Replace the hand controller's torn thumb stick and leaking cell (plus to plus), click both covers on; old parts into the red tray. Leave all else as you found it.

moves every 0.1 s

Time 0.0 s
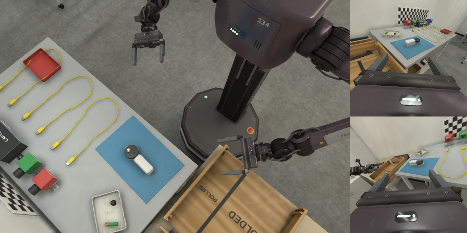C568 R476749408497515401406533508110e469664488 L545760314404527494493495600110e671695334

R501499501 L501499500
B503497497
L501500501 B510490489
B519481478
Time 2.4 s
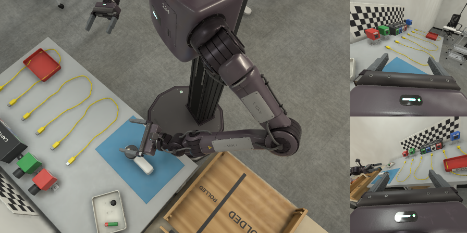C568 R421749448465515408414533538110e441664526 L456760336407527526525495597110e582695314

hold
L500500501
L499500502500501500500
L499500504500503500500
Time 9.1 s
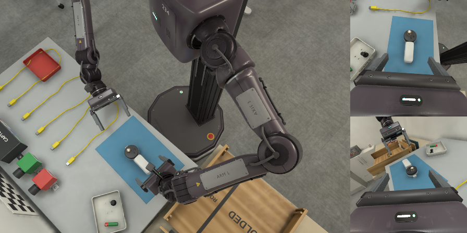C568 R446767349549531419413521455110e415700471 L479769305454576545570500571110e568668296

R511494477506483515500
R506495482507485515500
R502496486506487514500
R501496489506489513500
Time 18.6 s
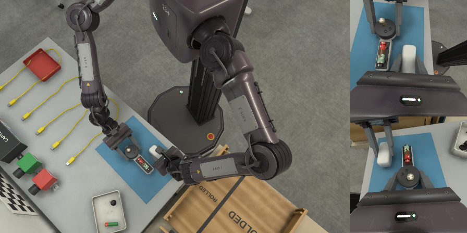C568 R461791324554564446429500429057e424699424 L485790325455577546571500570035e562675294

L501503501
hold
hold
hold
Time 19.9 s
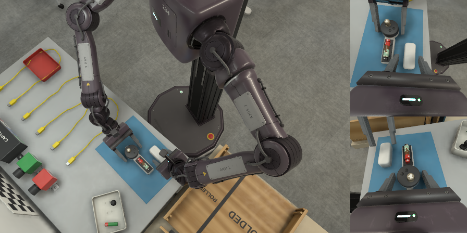C568 R460791325554565446429500429074e424699424 L487783320454575547571500571053e567670296

L476489489505500505500
R500499501 L468498491506500506500
R500497501501500502500 L467507494506500506500
R499495502503500504500 L472514498505500505500e471520493
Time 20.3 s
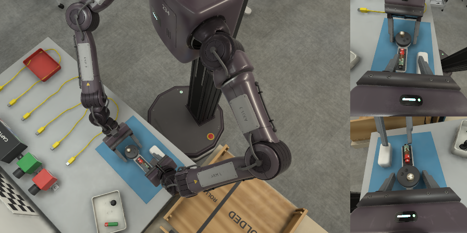C568 R460791325553566447429500429074e424698424 L475782316448567553571500570053e560676294

R500493502506500506500 L479516504
R501491503507500507500 L485514508500499502500
R501491503506500507500 L490512510500499501500
R500494502504500505460 L493510509
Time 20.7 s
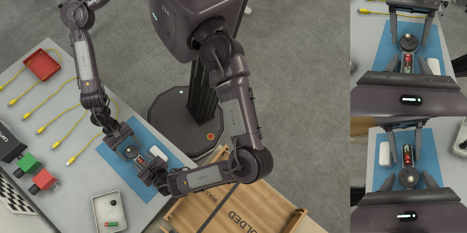C568 R460788325546575453429500429074e422692421 L467789318445564554571500571053e552682293

R500497501502500502460 L495506506
R500498501501500500460 L497503504
R500499501500500500500
R500499501500500500460
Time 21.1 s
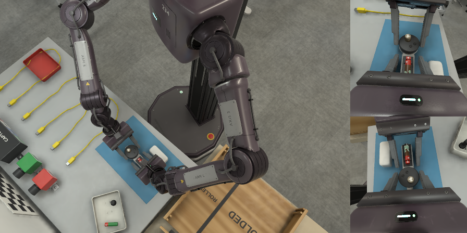C568 R460787325545577455429500429057e423691420 L465791320445564554571500571053e550684293

R500499502500500500490
R501499502500500500490 L501499501500500500460
R501499502499500500490 L500499502500500500460
L500499502500500500460
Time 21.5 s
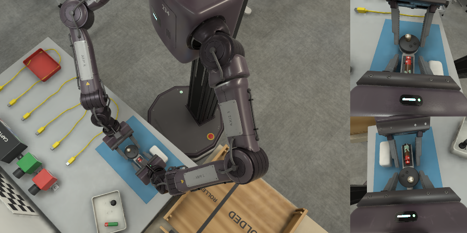C568 R460787325545577455429500429057e422691421 L466791320445564554570500571053e550684293

R500499501500500500500
L501499501
L501499501500500500460
L501499502500500500490
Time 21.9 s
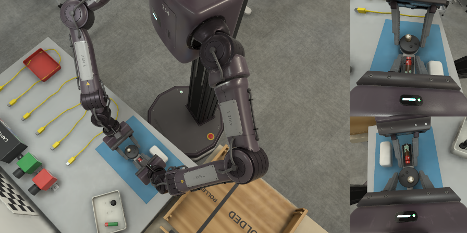C568 R460787325545577455429501429057e423691420 L465791320445564554570500571035e550684293

L501499502500500500490
L501499502500500500490
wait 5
L501500502
R500498501 L500502502
R500495501 L500503502
R500493501 L500504502
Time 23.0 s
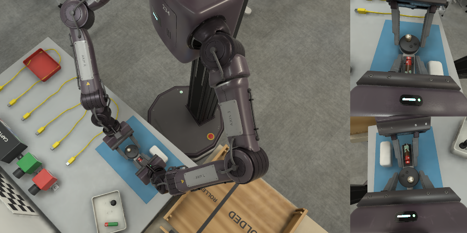C568 R460787325545577455429500429057e422691420 L465791320445563555571500571035e550684293

R500489501
R500484500
R499485503 L500504502499500499500
R500485502
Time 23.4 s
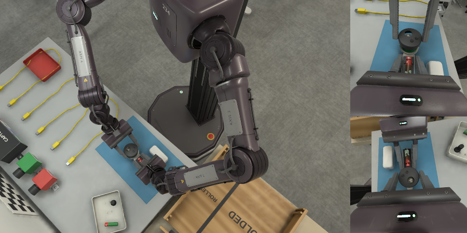C568 R460780325545577455429500430057e420688421 L465791320445563555571500571035e550684293

R500486501 L501503502
R500489501 L501502501
R500494502 L501500501
L501499501
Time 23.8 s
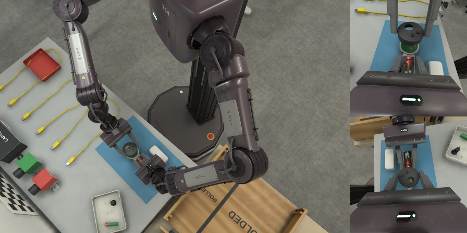C568 R460777325545577455429500430057e419685422 L465791320445563555570500571035e550684293

hold
R501498501
hold
hold
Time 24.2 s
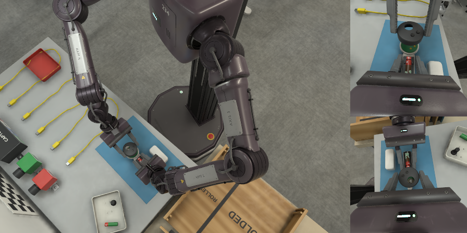C568 R460777325545577455429500430057e419685422 L465791320445563554570500571035e550684293

R503499508 L501499501500500499517
R505499516
R508500526 L501499501499500500500
R512503534
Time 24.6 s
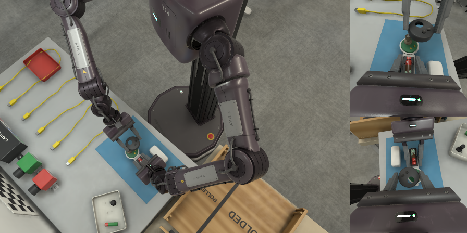C568 R463777333545577455429500430057e416685427 L466791320445564554570500571039e550684293

R513508536500499500500
R512513532
R508519523
R505523513 L500500500
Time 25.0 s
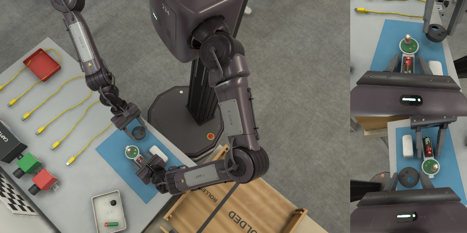C568 R467784344545577455430500429057e413688435 L466791320445564554570500571052e551683293

R502522506 L502500498
R501519502 L506499496
R500512501 L511499493
R500505502499500501518 L514499489
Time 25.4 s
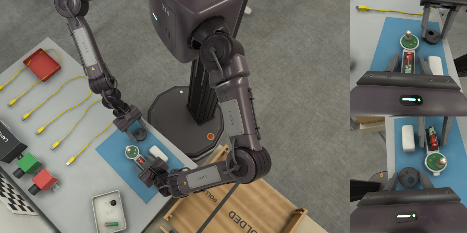C568 R467791345545577455430500429057e416693434 L469791316445564554570500571052e552683293

L515500487499501499500
R501500502500500500500 L515500488
L512499490
L509499492
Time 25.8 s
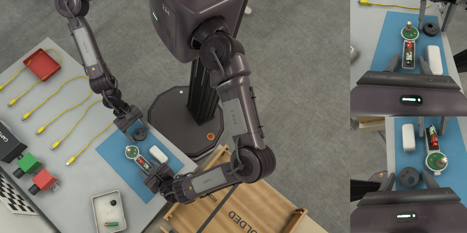C568 R468792345545577455430500429075e416693434 L474791311446565554571500570052e554681293

R500499501 L505499496
hold
hold
L501499502500500500460
L501499502500500500460
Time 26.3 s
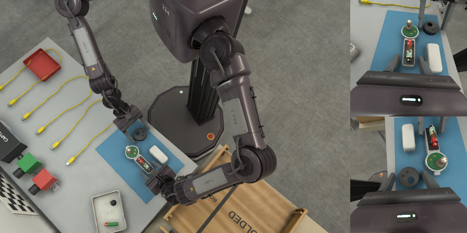C568 R468792345545577455430500429075e416693434 L475791310446565554571500570052e554681293

L500499501500500500460
hold
L500499501500500500460
L500499501500500500464
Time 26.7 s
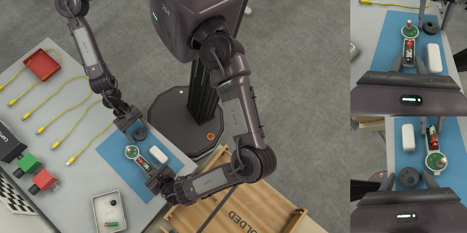C568 R468792345545577455430500429075e416693434 L475791310446565554571500570035e554681293

hold
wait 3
R498495503
R495491506
R491485509
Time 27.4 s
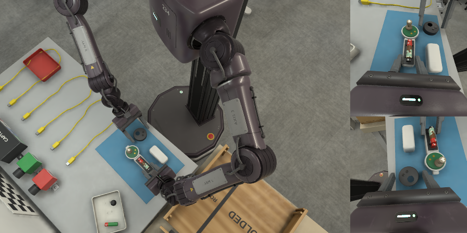C568 R467790346545577455430500429075e414692436 L475791310446565554571500570035e554681293

R488479509500500500460
R485478501500500500460
R485479491500500499460
R485483479
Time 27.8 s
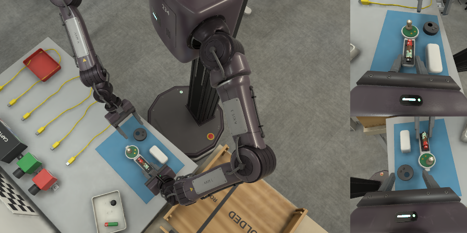C568 R460781346545577455429500429075e411685439 L475791310446565554571500570035e554681293

R485488470
R487494467499501500467
R491499471
R499506479
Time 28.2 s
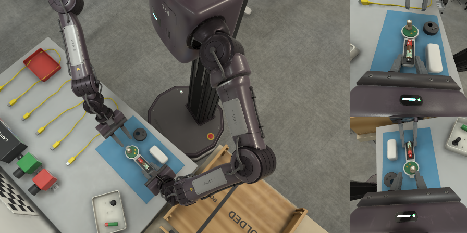C568 R454778332545576454429500430034e415685429 L475791310446565554571500570035e554681293

R504510485
R507512491
R507511495
R505507497500500500500
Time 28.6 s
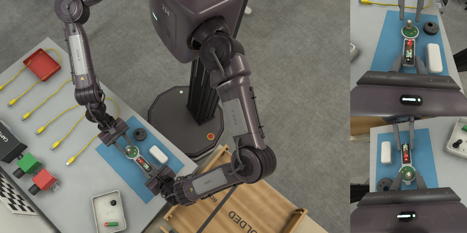C568 R456783327545576454429500430034e419688424 L475791310446565554571500570035e554681293

R503503499
R501501501
hold
hold
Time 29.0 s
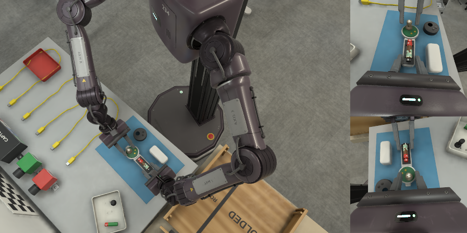C568 R457784326546576454429500430034e420689423 L475791310446565554571500570035e554681293

R500499501500500500466
hold
hold
hold
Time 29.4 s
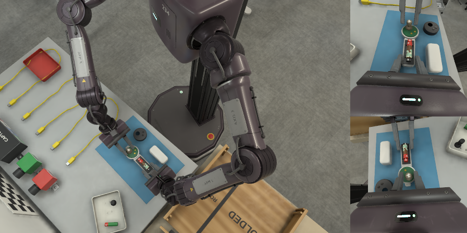C568 R457784326546577455429500430020e420689422 L475791310446565554571500570035e554681293

hold
hold
hold
hold
R500493502
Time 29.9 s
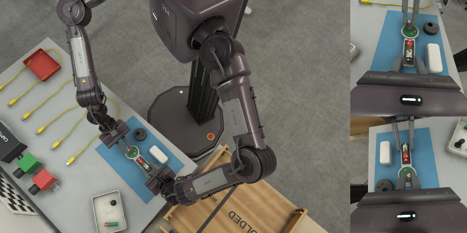C568 R457784326546577455429500429014e420689422 L475791310446565554571500570035e554681293

R499487503
R495482507500502500500
R488479514500506500500
R477481524499510500500
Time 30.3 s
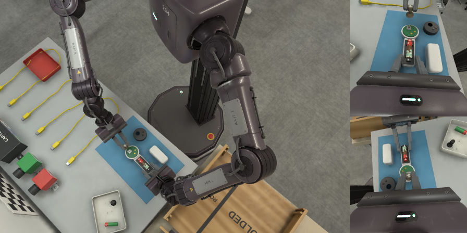C568 R454777329543577453426500433014e415685428 L475791310446564554571500570035e554681293

R469487533500513500500
R464490537500515500500
R462491538500516500500
R461493539500516500500
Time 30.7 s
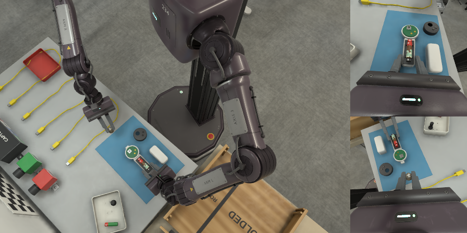C568 R437772347530577443411500454014e407682449 L475791310446565554571500570035e554681293

R461494540500516500500
R460495540500516500500
R460496540500517500500
R460497540500517500500
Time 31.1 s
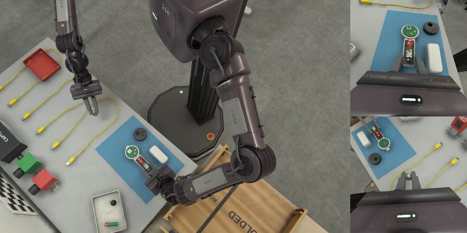C568 R419770365514577437402500478014e407679472 L475791310446565554571500570035e554681293

R461498540500516500500e506492540
R460500540500516500500e508493537
R459502540499517500500e510496534
R460503541500517500500e511496531
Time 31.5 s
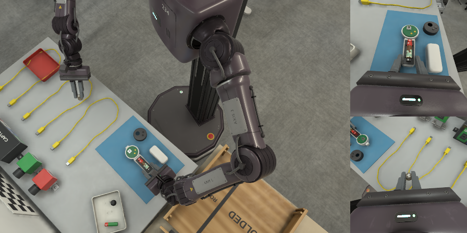C568 R401770383498576436400500504014e411676489 L475791310446565554571500570035e554681293

R460504541500517500500e511495527
R460505540500517501500
R460507540500517501500
R459506540500517500500
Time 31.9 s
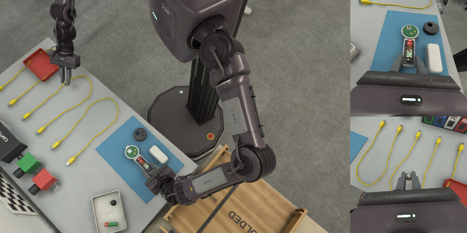C568 R383773401481577439404500530014e416675501 L475791310446565554571500570035e554681293

R459506541500517500500
R460506541500517500500
R460505539500517501500
R463508537500516500500
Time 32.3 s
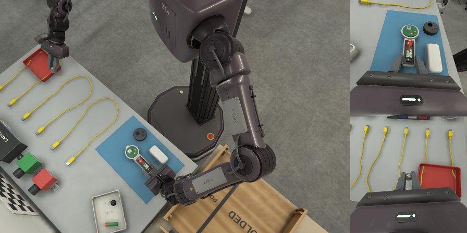C568 R366776419466577446415500553014e420675507 L475791310446565554571500570035e554681293

R467512534500514500500
R476512525500510501500
R485509515500507501500e496502494
R494504507
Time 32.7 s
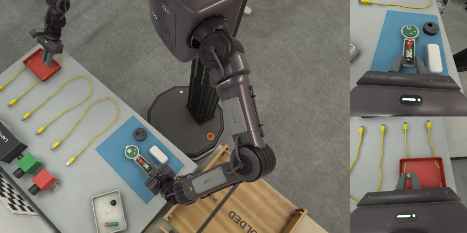C568 R356781428458576451424500564014e421676506 L475791310446565554571500570035e554681293

R499500502
hold
R501499501
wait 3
R501499500
hold
hold
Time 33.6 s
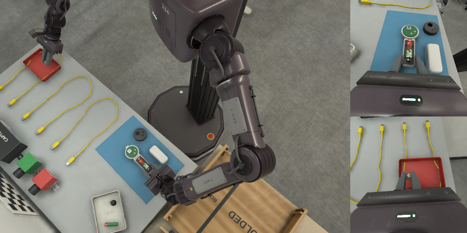C568 R356781428458576451424499564014e420676506 L475791310446565554571500570035e554681293

R501503500
R500507500
R500512501
R500515502
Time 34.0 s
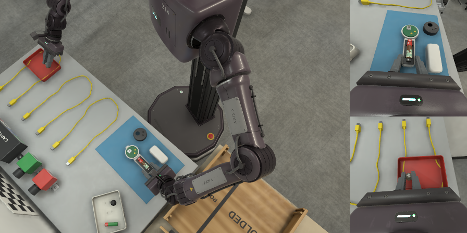C568 R356785428458576451424499564014e420677504 L475791310446565554571500570035e554681293

R500514502
R500512501
R500507501
R501503501500500499514
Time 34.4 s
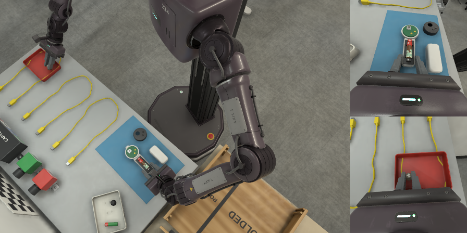C568 R355790429458576451424500564014e419680502 L475791310446565554571500570035e554681293

hold
hold
hold
hold
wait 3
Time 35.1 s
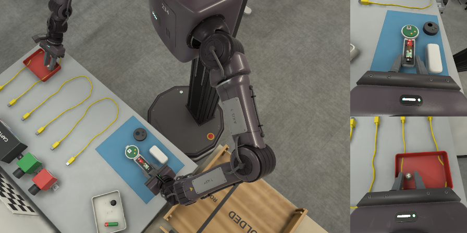C568 R355790429459577451423500564028e418680502 L475791310446565554571500570035e554681293

R503496503
R506491506
R510484509
R514478510500499500500
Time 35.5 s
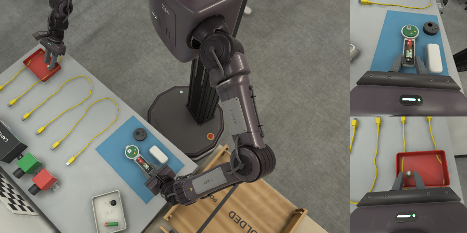C568 R358786431459577451424500564028e420678506 L475791310446565554571500570035e554681293

R520477500500496500500
R527480488500492500500
R532484474500489500500
R537488464500486500500
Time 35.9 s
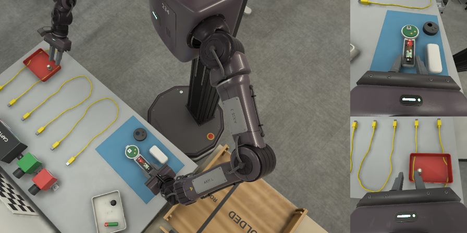C568 R369778426464577447417500556028e424674511 L475791310446565554571500570035e554681293

R539490460499485500500
R539491460499485500500e490500488
R539491461500485500500
R539491460500485500500
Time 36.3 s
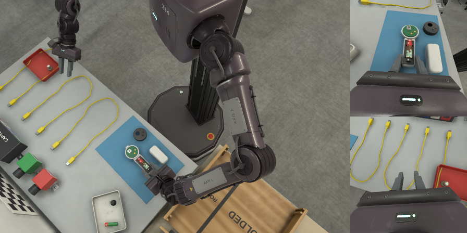C568 R385773407477576440406500535028e420674507 L475791310446565554571500570035e554681293

R540492460500485500500
R539493460500485500500
R539494461500484500500
R539495461500484500500e485505468
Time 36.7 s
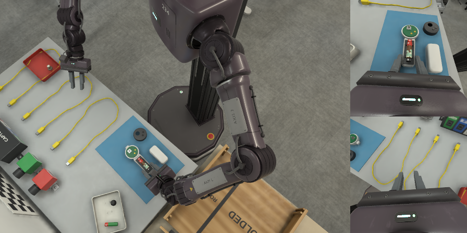C568 R402771389492577436401500512028e415676497 L475791310446565554571500570035e554681293

R539496461499485500500e485504464
R539498461500485500500
R539499461500485500500
R539500461500485500500
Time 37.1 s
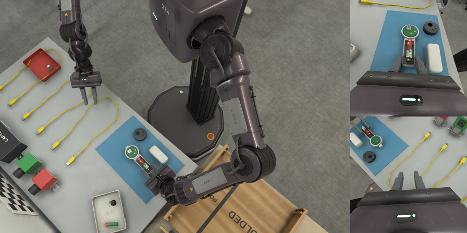C568 R419770370507577436401500489028e408679481 L475791310446565554571500570035e554681293

R539501461500485500500
R538502462500486500500
R538503462500486499500
R538504462499485499500e504505449
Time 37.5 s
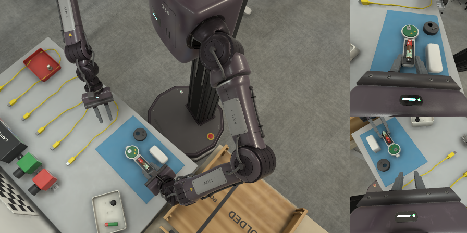C568 R436771352522577440406500467028e407683460 L475791310446565554571500570035e554681293

R538505463499485500500e508505448
R537506463500486501500
R537507463500486500500
R537507463500486500500
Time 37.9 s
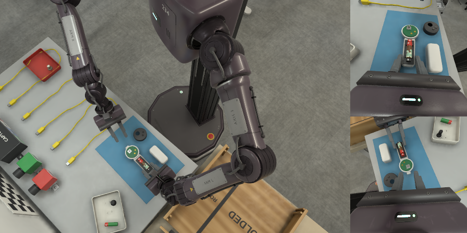C568 R452774334535576446416500446028e412685437 L475791310446565554571500570035e554681293

R535507466500486500500
R532506469499488500500
R524504477499491500500
R516502486500494500500
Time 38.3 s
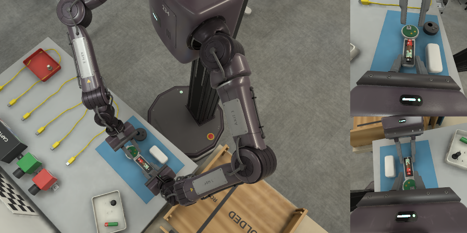C568 R466778320544576453427500431028e422688419 L475791310446565554571500570035e554681293

R507501494
hold
hold
hold
